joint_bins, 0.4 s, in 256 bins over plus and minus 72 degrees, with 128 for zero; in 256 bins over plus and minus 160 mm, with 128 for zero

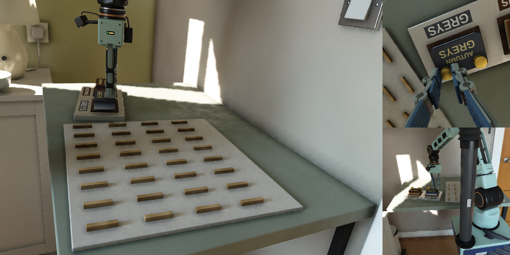R joints -16 22 16 101 -6 58 -124, 449 227 76, -1 0 -100, 37 93 0, 20. Torso joints 261. Base. Camera 195 -588 319, 50 78 -37, 86 -50 11

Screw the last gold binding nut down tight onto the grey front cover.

115 127 112 128 135 128 214 26 128 128 128 128
